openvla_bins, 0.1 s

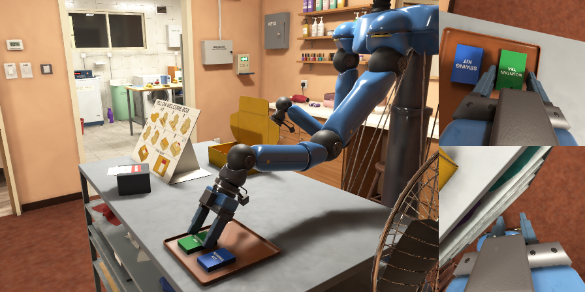R 217 4 1694, -38 89 25, 2 -27 96, 34. L -46 229 883, -46 88 -7, -53 -21 82, 67. Base. Camera 1316, -3 -96 -26

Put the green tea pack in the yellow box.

128 128 128 128 128 128 92 128 128 128 128 128 128 133 128 128 128
